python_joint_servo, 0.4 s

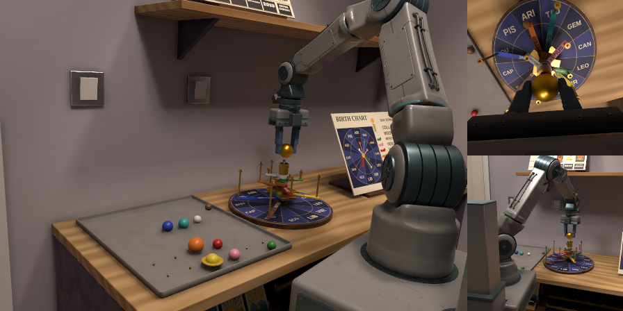R joints 54 31 33 96 -20 58 -172, 513 -256 189, 0 0 -100, -37 -93 0, 42. Torso joints 507. Base. Camera -127 722 423, 64 -74 -22, -75 -66 6
arm.servo_j([0.937, 0.546, 0.580, 1.681, -0.342, 1.021, -3.004])
arm.gripper.move(0.042)
torso.move(0.507)
base.move(0.000, 0.000, 0.000)

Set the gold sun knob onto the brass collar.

arm.servo_j([0.963, 0.582, 0.623, 1.692, -0.392, 1.001, -2.963])
arm.gripper.move(0.032)
